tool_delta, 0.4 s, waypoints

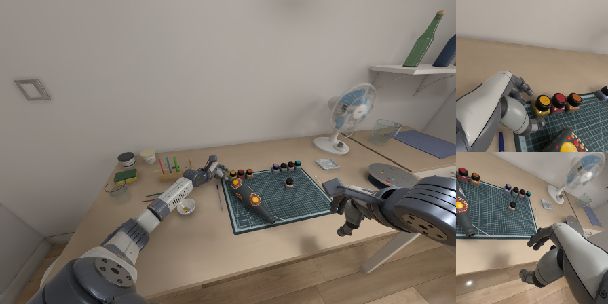R 278 351 220, -1 100 2, 38 -2 93, 46, tips 15 16 125, 24 77 126, 6 77 126, -10 40 66, -21 39 59. L 4 511 557, 77 62 16, 21 -1 -98, 31, tips 15 -15 124, 15 -79 125, 6 -44 74, -10 -40 66, -21 -39 60. Camera 543, 0 56 83, 100 0 0

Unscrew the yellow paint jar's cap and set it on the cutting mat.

R500500500500500500501t501500500i500500500m500499500r500500500l500500499 L496498518501500499501t500500500i500500500m499500500r500500500l500500500
